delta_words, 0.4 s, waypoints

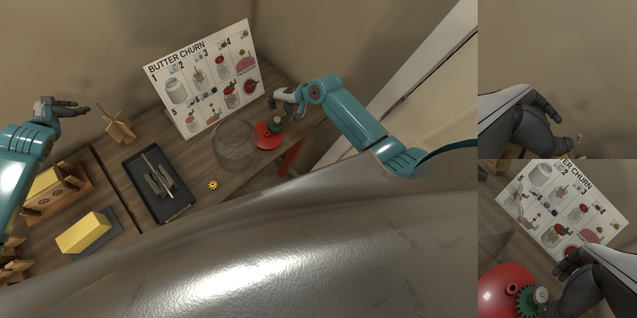R 146 608 461, 0 100 0, -64 0 77, 48, tips 15 15 125, 21 79 126, 4 79 126. L -468 481 388, 29 65 71, 93 0 -38, 16, tips 15 -25 125, 15 -68 125, 7 -44 74. Base. Camera 735, 0 91 41, 100 0 0

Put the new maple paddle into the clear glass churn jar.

R right 0 open 1t500500500i500500500m500500500 L right 14 down 38 away 39 ccw 2 open 1t500500500i500500501m500500500 B500500500
